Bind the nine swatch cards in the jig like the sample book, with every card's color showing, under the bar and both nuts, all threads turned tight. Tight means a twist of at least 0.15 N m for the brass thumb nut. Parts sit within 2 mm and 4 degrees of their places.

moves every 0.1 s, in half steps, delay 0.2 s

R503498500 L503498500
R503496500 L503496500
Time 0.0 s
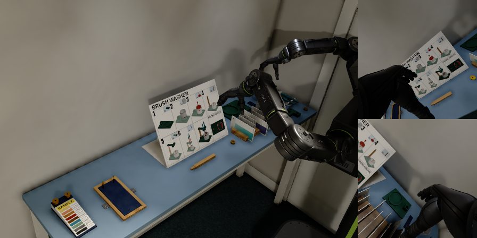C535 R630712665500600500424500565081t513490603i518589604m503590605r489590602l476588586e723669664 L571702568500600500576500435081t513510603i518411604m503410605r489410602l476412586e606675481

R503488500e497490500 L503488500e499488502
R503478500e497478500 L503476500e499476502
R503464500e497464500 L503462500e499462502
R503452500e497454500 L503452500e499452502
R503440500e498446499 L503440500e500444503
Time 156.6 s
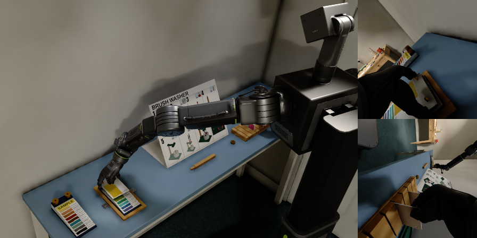C535 R632767645451570551428500431000t513533605i520545605m505546605r492534555l482533549e716696598 L450777525504600504574495567074t512504604i520416605m505418606r491464548l482465543e507679503

Rt501511496l501500498
Rt501511496i499496498m500496498r500500497
Rt501509497l501500498
Rt501508498m499494498r500500498
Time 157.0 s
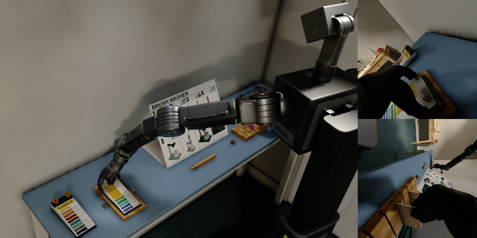C535 R632767645451570551428500431000t513534604i520545605m506545605r492534554l482533548e716696598 L450778525503600504574495567075t512504604i520416605m505417606r491464548l482465543e507680504

Rr500500498l500500498
Rm499495498r500500498l500500498
hold
Rt501509497r499500498l500500498
hold
Lt502490502r500499499
R500500500r500501499l500501499
hold
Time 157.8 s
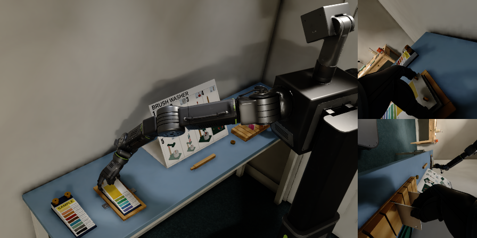C535 R632767644451570551428500431000t513534605i519545605m505545605r492533549l482533544e716696598 L450778525503600504574495567075t512504604i520416605m505417606r491464548l482465543e507680504

R498500499
hold
Rr500501499l500501500
hold
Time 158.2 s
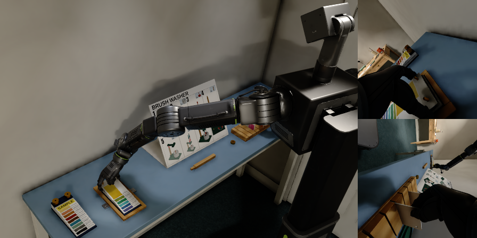C535 R632767645451570551428500431000t513534605i519545605m505545605r492534548l482534543e716696598 L450778524503600504574495567075t513504604i520416605m505417606r492464547l482465543e507680504

hold
Lt500495501i500504501m500501500
Lt500501500i500501500m500501500
Li500499500m500499500
Lt500501500i500498500m500498500
Lt500501500i500497500m500497500
Lt500502500i500497500m500497500
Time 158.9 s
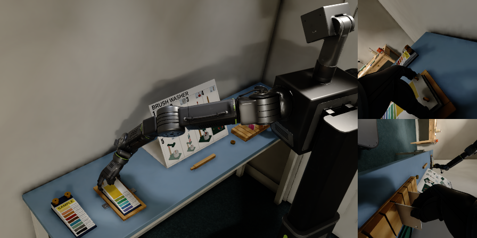C535 R632767645451570551428500431000t513534605i519544605m505545605r492535547l482535543e716696598 L450778524503600504574495567078t513506604i520416605m505417605r492464547l482465543e507680504

Lt500504499i500496499m500496500r500502502l500501502
Li500498500r500501503
Lr500502506l501502505
Lm500499500r500500504l500500503
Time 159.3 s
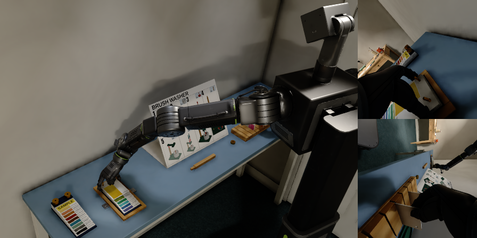C535 R632767645451570551428500431000t513534605i519544605m505545605r492535547l482535543e716696598 L450778525503600504574495567081t513509604i520411604m505413606r492464547l482465543e507680504

Ri500497499r500501499 Lr500500502l500500503
Lr500500502l500500501
Ll500500501
Ll500500501
